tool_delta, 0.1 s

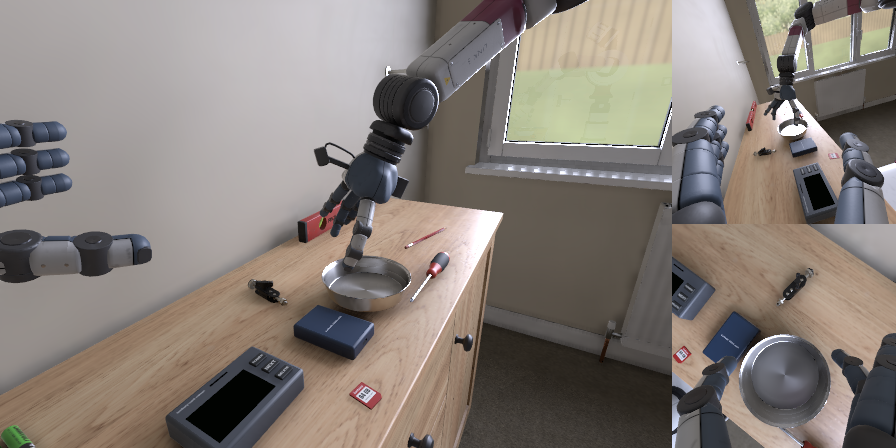R 5 222 522, -41 91 -6, -16 0 99, 110, tips 0 -65 145, 23 103 129, 0 63 147, -23 103 129. L -189 64 244, 64 7 77, 72 29 -63, 126, tips 0 76 145, 23 -74 147, 0 -74 147, -23 -74 147. Camera 326, -1 34 94, 100 2 0

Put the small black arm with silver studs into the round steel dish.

R519502509494500515485t500507500i500499500m500490500r500499500 L500500500
